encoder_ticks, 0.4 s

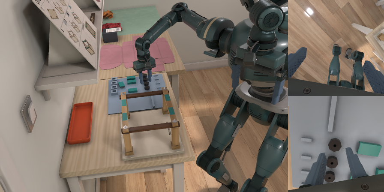R joints 69 112 -85 118 90 -73 -71, 250 -512 61, 0 0 -100, 97 -22 0, 38. L joints 145 33 -120 80 -48 102 -141, 450 214 398, 0 0 -100, 0 -100 0, 110. Torso joints 343. Base. Camera 1086 547 840, -51 -66 -55, -76 65 -8
2833,3319,1079,3386,3075,1216,1240,38,3692,2428,678,2959,1502,3208,443,110,343,0,0,2048

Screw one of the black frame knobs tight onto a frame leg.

2808,3293,1039,3385,3043,1274,1269,38,3692,2428,678,2959,1502,3208,443,110,343,0,0,2048
